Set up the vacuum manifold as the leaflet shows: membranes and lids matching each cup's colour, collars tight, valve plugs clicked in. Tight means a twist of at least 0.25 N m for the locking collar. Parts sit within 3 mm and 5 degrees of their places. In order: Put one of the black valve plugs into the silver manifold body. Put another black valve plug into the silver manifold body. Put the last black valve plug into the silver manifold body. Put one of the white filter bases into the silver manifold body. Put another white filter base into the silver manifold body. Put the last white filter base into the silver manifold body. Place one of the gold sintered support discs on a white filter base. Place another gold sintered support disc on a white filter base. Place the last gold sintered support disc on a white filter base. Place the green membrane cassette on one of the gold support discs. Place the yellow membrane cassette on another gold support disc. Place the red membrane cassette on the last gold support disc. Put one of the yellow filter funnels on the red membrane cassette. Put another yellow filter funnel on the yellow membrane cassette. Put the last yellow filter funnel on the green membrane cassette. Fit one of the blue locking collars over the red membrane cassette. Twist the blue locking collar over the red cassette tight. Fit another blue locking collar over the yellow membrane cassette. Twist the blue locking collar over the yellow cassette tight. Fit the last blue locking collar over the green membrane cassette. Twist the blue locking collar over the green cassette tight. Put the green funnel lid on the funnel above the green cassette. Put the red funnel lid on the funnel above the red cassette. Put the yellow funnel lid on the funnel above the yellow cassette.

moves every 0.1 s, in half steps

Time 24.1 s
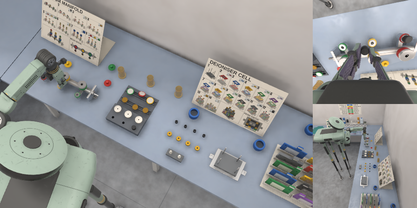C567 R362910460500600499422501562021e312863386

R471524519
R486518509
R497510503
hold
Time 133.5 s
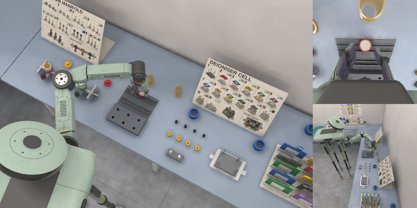C567 R470927452499600500588501452052e381867439

R503512499
hold
hold
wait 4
R500506500
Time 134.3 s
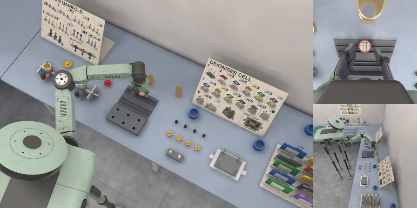C567 R470928452500600500588500452052e381868439

R500512500
R500518500
R500520500
R500516500
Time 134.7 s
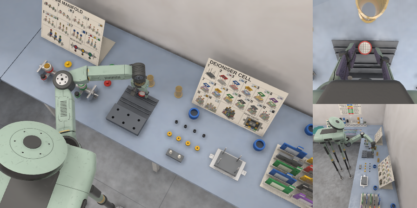C567 R470931452499600500588501452052e381869439

R500510500
hold
hold
R500500500501500498484
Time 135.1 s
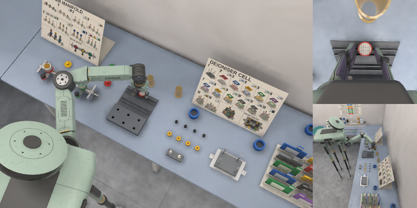C567 R470933452500600500588501452052e381870439

hold
hold
hold
hold
